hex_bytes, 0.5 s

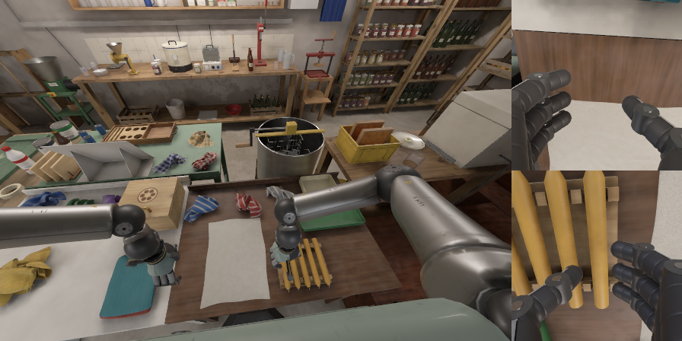R 115 735 212, 8 100 0, -99 8 -11, 28, tips 0 -23 144, 23 22 146, 0 22 146, -23 22 146. L -292 682 166, 0 100 0, -10 0 99, 49, tips 0 34 145, 23 -33 147, 0 -33 147, -23 -33 147. Base. Camera 816, 0 73 69, 100 0 0

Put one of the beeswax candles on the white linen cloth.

7F282D8D88C27FF81BC838007E780F80080280C80080280C80080280C8098028038008008009B0800800800800800800800800800800800800800800800
